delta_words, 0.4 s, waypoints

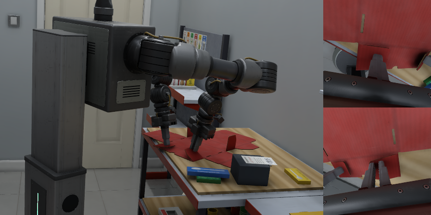R 181 548 1640, -18 96 21, 68 28 -68, 10. L 70 566 1730, 22 95 -22, 67 -31 -68, 0. Base. Camera 599, 2 23 97, 100 -8 0

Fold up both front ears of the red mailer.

R right 72 up 49 away 38 tipnear 3 cw 1 tipright 7 open 10 L left 5 up 21 away 4 tipaway 6 ccw 1 tipright 1 open 15 B500500500
